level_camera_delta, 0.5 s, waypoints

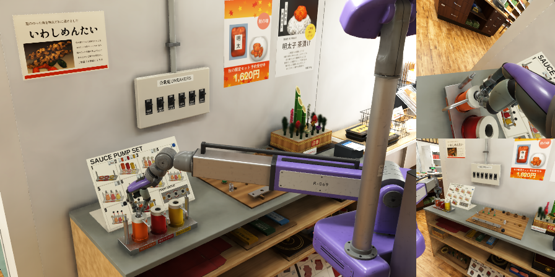R -258 776 1309, 0 100 0, -98 0 20, 12, tips 13 33 121, 23 59 122, 5 60 122, -8 29 65, -16 31 57. Base. Camera 925, 0 36 93, 100 0 0

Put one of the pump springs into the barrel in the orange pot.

R500504500500500500488t503520492i498489497m500491496r499500499l501500501
